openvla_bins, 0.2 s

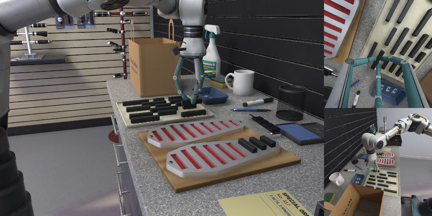R 99 -30 906, 1 94 33, -24 -32 92, 14, tips 0 -12 200, 11 8 200, -11 8 199. Base. Camera 323, -1 -94 -33

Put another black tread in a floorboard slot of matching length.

135 134 99 129 163 140 0 128 128 128 128 128 128 128 128 128 128 128 128
